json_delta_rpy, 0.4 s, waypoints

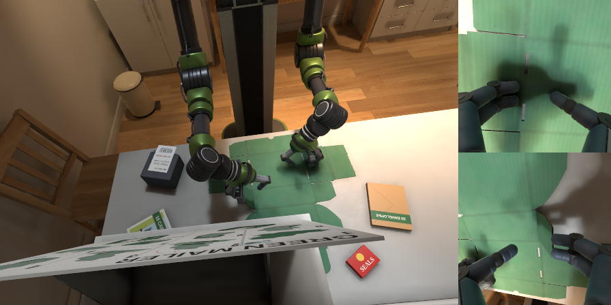R 634 -52 68, -1 20 -98, 3 -98 -21, 47, tips 0 -33 129, 12 31 130, -12 31 130. L 517 140 5, 18 1 -98, 4 -100 0, 43, tips 0 30 129, 12 -30 130, -12 -30 130. Base. Camera 965 -42 806, -55 -9 -83, 3 99 -12

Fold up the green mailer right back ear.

{"right": {"position": {"x": -1.7, "y": 48.0, "z": -1.9}, "rotation": {"roll": 0.2, "pitch": 0.1, "yaw": 0.0}, "grip": 0.36, "thumb": {"thumb_x": 0.0, "thumb_y": 0.0, "thumb_z": -0.1}, "index": {"index_x": 0.0, "index_y": -1.2, "index_z": 0.5}, "middle": {"middle_x": 0.0, "middle_y": -2.0, "middle_z": 0.0}}, "left": {"position": {"x": -1.7, "y": -0.1, "z": -6.8}, "rotation": {"roll": 0.0, "pitch": 0.2, "yaw": 0.0}, "grip": 0.37, "thumb": {"thumb_x": 0.0, "thumb_y": 2.7, "thumb_z": 1.7}, "index": {"index_x": 0.0, "index_y": -0.1, "index_z": -0.1}, "middle": {"middle_x": 0.0, "middle_y": -1.1, "middle_z": 3.9}}}
